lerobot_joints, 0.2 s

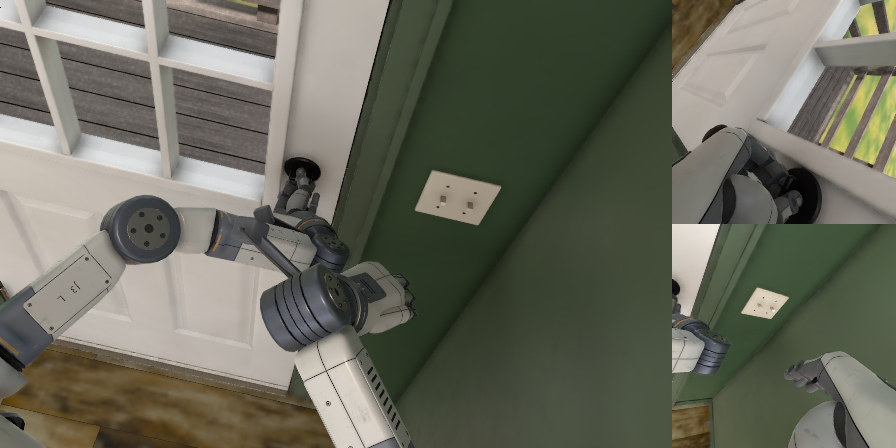R joints 116 20 -75 93 -100 102 -109, 448 -9 1310, 0 0 -100, 100 0 0, 96, tips 15 -12 123, 21 106 124, 4 106 125, -13 107 122, -28 104 102. L joints 96 14 -125 59 56 -83 -102, 638 277 1121, 78 62 0, 32 -40 86, 0, tips 20 -42 122, 18 -60 125, 4 -54 123, -13 -54 121, -28 -56 109. Torso joints 686. Camera 150 -172 2006, 45 32 -83, 74 -65 15
{"right_j1.pos": 116.0, "right_j2.pos": 20.0, "right_j3.pos": -75.0, "right_j4.pos": 93.5, "right_j5.pos": -99.9, "right_j6.pos": 101.6, "right_j7.pos": -108.8, "right_grip.pos": 100, "right_thumb_x.pos": 14.9, "right_thumb_y.pos": -12.0, "right_thumb_z.pos": 123.1, "right_index_x.pos": 21.1, "right_index_y.pos": 105.6, "right_index_z.pos": 124.2, "right_middle_x.pos": 3.9, "right_middle_y.pos": 106.3, "right_middle_z.pos": 125.3, "right_ring_x.pos": -12.6, "right_ring_y.pos": 106.7, "right_ring_z.pos": 121.6, "right_little_x.pos": -28.2, "right_little_y.pos": 104.3, "right_little_z.pos": 102.2, "left_j1.pos": 96.5, "left_j2.pos": 14.2, "left_j3.pos": -125.5, "left_j4.pos": 59.0, "left_j5.pos": 55.7, "left_j6.pos": -83.0, "left_j7.pos": -102.2, "left_grip.pos": 0, "left_thumb_x.pos": 20.0, "left_thumb_y.pos": -41.7, "left_thumb_z.pos": 121.8, "left_index_x.pos": 17.9, "left_index_y.pos": -59.6, "left_index_z.pos": 124.9, "left_middle_x.pos": 4.2, "left_middle_y.pos": -53.7, "left_middle_z.pos": 123.3, "left_ring_x.pos": -13.0, "left_ring_y.pos": -54.1, "left_ring_z.pos": 121.4, "left_little_x.pos": -27.9, "left_little_y.pos": -56.3, "left_little_z.pos": 109.4, "t1.pos": 685.7}

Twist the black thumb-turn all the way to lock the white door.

{"right_j1.pos": 116.0, "right_j2.pos": 19.9, "right_j3.pos": -75.0, "right_j4.pos": 93.4, "right_j5.pos": -99.9, "right_j6.pos": 101.6, "right_j7.pos": -108.8, "right_grip.pos": 100, "right_thumb_x.pos": 14.9, "right_thumb_y.pos": -12.0, "right_thumb_z.pos": 123.1, "right_index_x.pos": 21.1, "right_index_y.pos": 105.6, "right_index_z.pos": 124.3, "right_middle_x.pos": 3.9, "right_middle_y.pos": 106.3, "right_middle_z.pos": 125.3, "right_ring_x.pos": -12.6, "right_ring_y.pos": 106.7, "right_ring_z.pos": 121.6, "right_little_x.pos": -28.2, "right_little_y.pos": 104.3, "right_little_z.pos": 102.2, "left_j1.pos": 96.9, "left_j2.pos": 15.5, "left_j3.pos": -125.1, "left_j4.pos": 61.1, "left_j5.pos": 55.1, "left_j6.pos": -82.4, "left_j7.pos": -99.8, "left_grip.pos": 0, "left_thumb_x.pos": 20.0, "left_thumb_y.pos": -40.7, "left_thumb_z.pos": 121.8, "left_index_x.pos": 18.9, "left_index_y.pos": -60.6, "left_index_z.pos": 124.9, "left_middle_x.pos": 4.2, "left_middle_y.pos": -54.7, "left_middle_z.pos": 123.3, "left_ring_x.pos": -13.0, "left_ring_y.pos": -55.1, "left_ring_z.pos": 121.4, "left_little_x.pos": -27.9, "left_little_y.pos": -57.3, "left_little_z.pos": 109.4, "t1.pos": 685.6}
